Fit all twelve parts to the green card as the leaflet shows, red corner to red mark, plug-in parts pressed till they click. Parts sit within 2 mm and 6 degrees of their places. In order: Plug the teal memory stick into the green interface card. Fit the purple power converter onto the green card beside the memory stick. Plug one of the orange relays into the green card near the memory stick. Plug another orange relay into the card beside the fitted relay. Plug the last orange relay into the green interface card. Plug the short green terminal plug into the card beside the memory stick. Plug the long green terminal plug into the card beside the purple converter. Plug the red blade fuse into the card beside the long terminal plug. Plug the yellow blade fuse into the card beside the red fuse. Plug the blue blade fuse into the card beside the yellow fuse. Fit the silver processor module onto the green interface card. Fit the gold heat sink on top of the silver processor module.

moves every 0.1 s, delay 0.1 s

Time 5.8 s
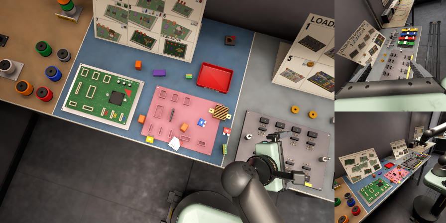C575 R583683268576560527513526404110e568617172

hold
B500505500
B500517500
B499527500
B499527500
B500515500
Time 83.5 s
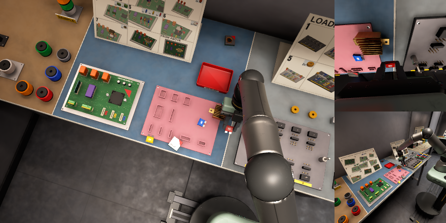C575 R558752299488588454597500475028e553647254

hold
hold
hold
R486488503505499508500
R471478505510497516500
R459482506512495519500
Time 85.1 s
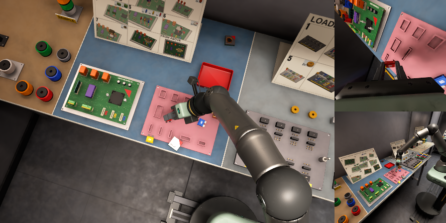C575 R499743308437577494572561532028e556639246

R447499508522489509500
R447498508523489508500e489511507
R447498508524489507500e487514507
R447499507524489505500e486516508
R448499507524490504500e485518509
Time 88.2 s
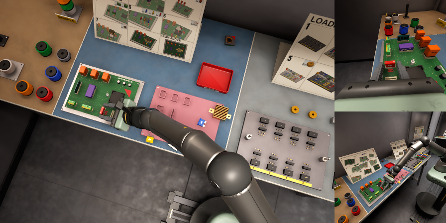C575 R439753316417550525529500596037e536663256

R500498500
R500489500
R501479500498501501500
R502480499491509505500
R504486498483518510506
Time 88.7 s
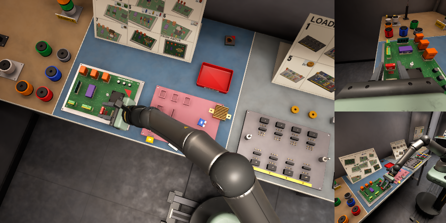C575 R439748316417550525530501595037e538660255

R507490496479521512500
R510491494479521513500
R511494493480522514500
R512497493480522514500
R513497494481522514500
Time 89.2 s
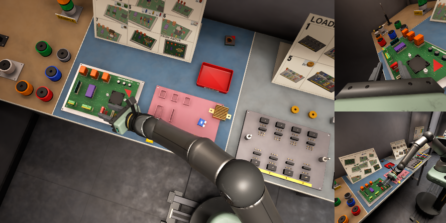C575 R443742314419543540557543570043e539652250

R513498493481522515500
R513498492482522516500
R514499493483523516500
R514500493483523516500
R513501493484522516500
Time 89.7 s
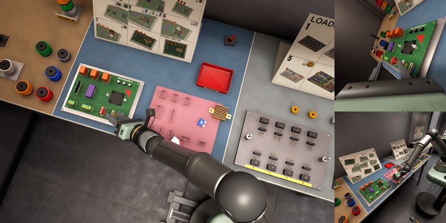C575 R451741310428538558558579521043e538647243

R514500494484523517500e499496494
R514499492485523517500e499496494
R515500492486524517500e498496493
R514501492486524518500
R515501492487524518500
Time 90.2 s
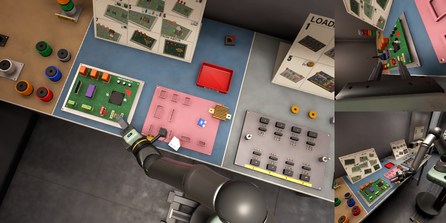C575 R459741305446537575528593474043e537644239

R516501492488524518500
R515501492489524519500
R515501492489524519500
R514502491490524519500
R514502491491524519500
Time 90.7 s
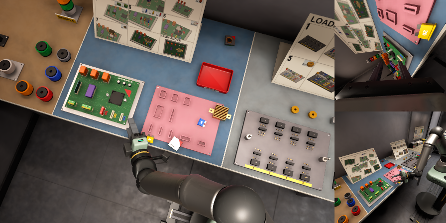C575 R468741301470541586476584452043e536643237

R515503491491524520500
R515503490492524521500
R515504490494524520500
R515505491494524520500
R514506491495524521500
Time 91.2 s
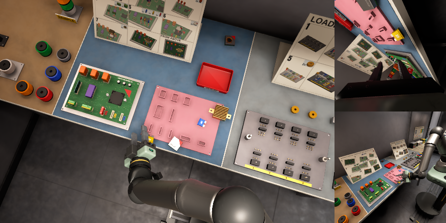C575 R476743295494547588426557464043e535644237

R513508491496525521500
R511511491497524521500
R510512493497524522500
R507511495498524522500e499509509
R504510497499523520500
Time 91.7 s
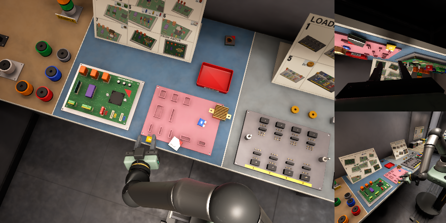C575 R483748291512556582402518503043e534646238

R502507499499514512500
hold
R500500500
hold
R500501500
R500509501501500499500
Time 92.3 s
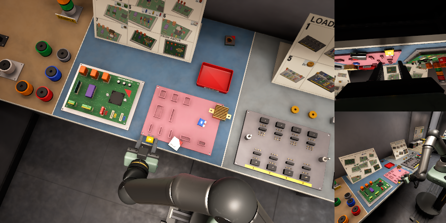C575 R484751290519560578403499524043e534649241

R500517501
R499519500
R500517500
R500513500
R500508500
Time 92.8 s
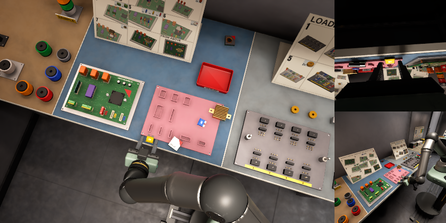C575 R484758290519559579403500524043e530654243

R500503500
R500501500
hold
hold
R500500500500500500460
R500500500500500500460
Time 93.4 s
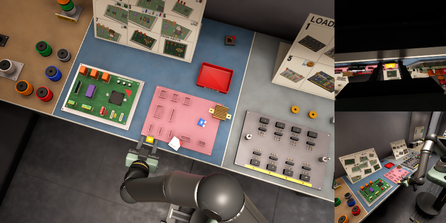C575 R484761290519559579403500524043e529655243

R500500500500500500462
hold
R500496500
R500490500
R500482500
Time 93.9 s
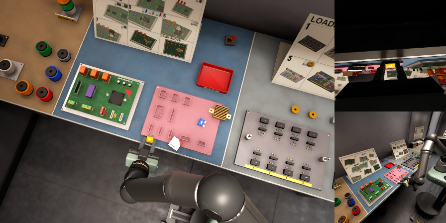C575 R484760290519559579403500524028e529655243

R500476500
R500479500
R500490500
R500498500
hold
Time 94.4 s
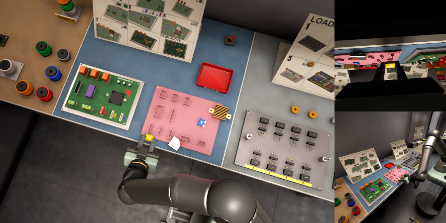C575 R484751290519559578403500524028e533649241

hold
R497494501498503513500
R493489503496507527500
R489487507493508531500
R484490509490508529500
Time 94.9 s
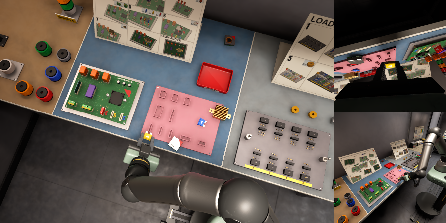C575 R482748291508566575408476531028e538645241

R483493511488509528500
R482496512486509528500
R481498512484510526500
R482498512483512525500
R482499513483514524500
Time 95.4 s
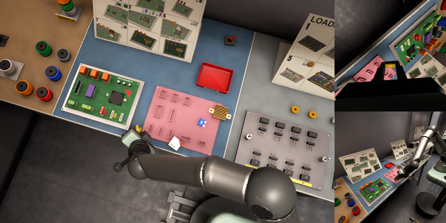C575 R472745297482581556438446558028e551641246

R482500513482515523500
R481500513482515522500
R481500513483516522500
R482500513483516522500
R482500513484516523500
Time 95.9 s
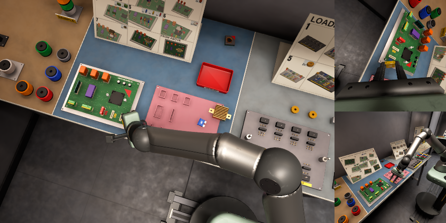C575 R461744304460584537484454587028e558648256

R481500514485515524500
R480501513485512525500
R481502514487510526500
R483504513488508526500
R486506507490505526500
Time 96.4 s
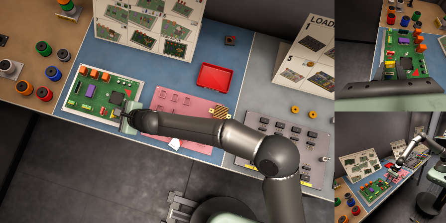C575 R451745312431567528523483596028e562657265

R492507505492504524500
R496507502496502514500
R500512502499501504500
hold
R500503499
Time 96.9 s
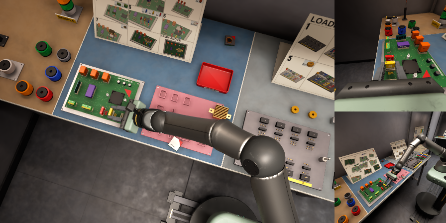C575 R447749314416548526530501595028e555661265

R501501500
hold
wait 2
R500502500
R500503500501500501500
R500504500
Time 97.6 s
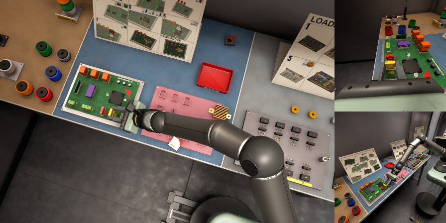C575 R448750314416548526530500595028e555661265

R500505499
R500508500
R500510500
R500512500
R500514500
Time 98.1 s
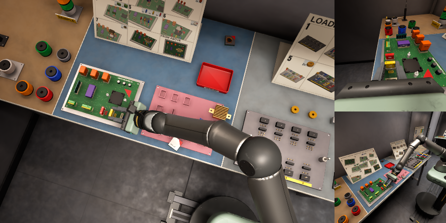C575 R448751314415546527530500595028e554662265

hold
hold
R500506500
R500502500499500497510
R500501500499500498509
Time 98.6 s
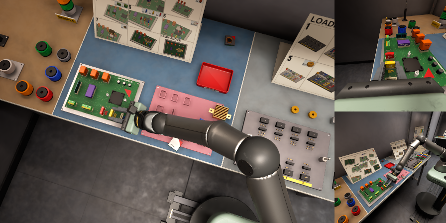C575 R448752314415546527530499595028e553663265

R499497500
R500488499
R501479500500500498500
R509479500503500492500
R519485501506501485506
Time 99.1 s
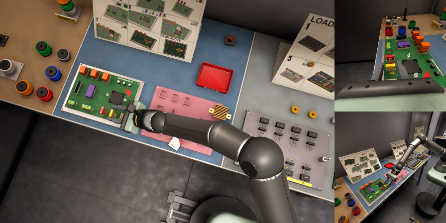C575 R448748313416548526530499595037e555659264

R528491500507503480500
R534497500505505479500
R537501500503506478500
R540503501501507478500
R539503500498507478500e513491497
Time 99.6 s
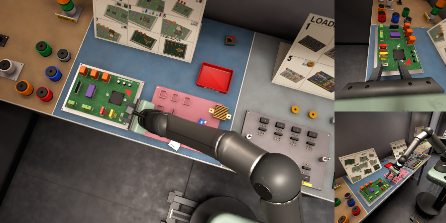C575 R464744314440571537532479592043e557645253

R539503498496507478500e510495500
R539504498496507477500
R540503498496506476500
R540502497494506476500
R540502497493506477500
